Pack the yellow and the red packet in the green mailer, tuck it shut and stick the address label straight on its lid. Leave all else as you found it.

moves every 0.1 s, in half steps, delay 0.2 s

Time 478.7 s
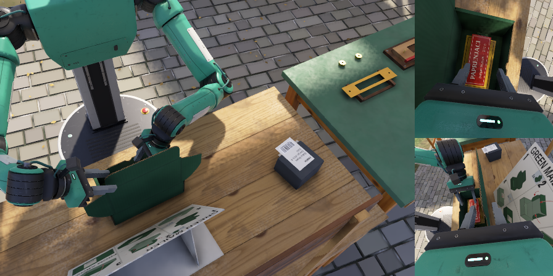C556 R451716368568562539550499414031e355733399 L462761406459588476450500586058e526758493

L496538542
R499498502500500500493 L498538516502500501493
L499524504
R499498502500500500493 L499508502500502500493
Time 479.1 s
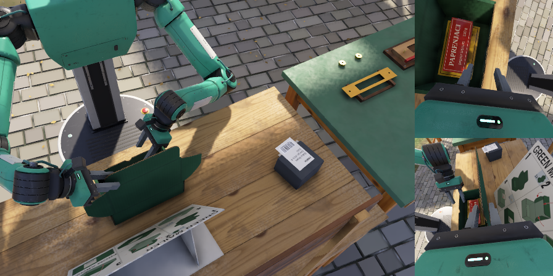C556 R452717369568562539550500414017e355733399 L461767418457587475450501586044e528765503

hold
R500496503500500500496 L499498502500500500493
hold
R500498503500500500497 L500498503500500500493
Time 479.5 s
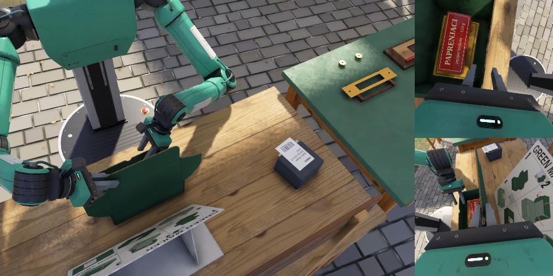C556 R452717369568562540550500414003e355733399 L461769418457587475450500587030e528765503

hold
L500498503500500500493
R498498503498500499504
L499500502500500500494
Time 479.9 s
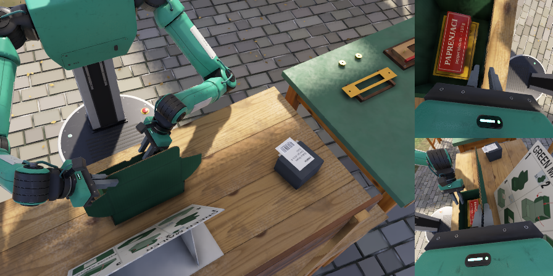C556 R452717369568562540550500414002e355733399 L461769418457587475450500587015e528765503

R499498502
L499498502500500500497
hold
L499498502500500500497
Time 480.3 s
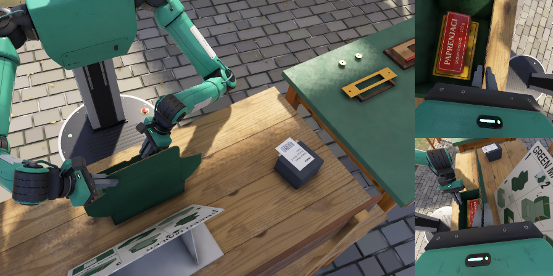C556 R452717369568562539550499414002e355733399 L461769418457587475450500587003e528765503

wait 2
L499498502500500500504
hold
R500498503
hold
